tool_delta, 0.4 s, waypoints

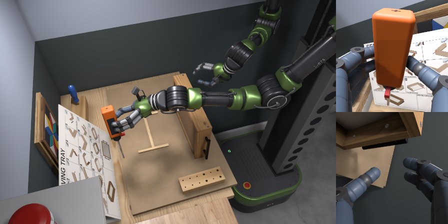R 121 905 964, -83 47 31, -37 -87 33, 34, tips 0 -26 146, 12 24 147, -12 25 147. L -206 777 601, -84 12 -52, -44 40 80, 35, tips 0 26 144, 12 -27 146, -12 -27 146. Base. Camera 1951, -2 77 64, 100 3 0

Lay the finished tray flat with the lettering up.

R516495489481518449501t500500500i500500500m500500500 L501500500500500500485t500464482i500530488m500530489 B500500500
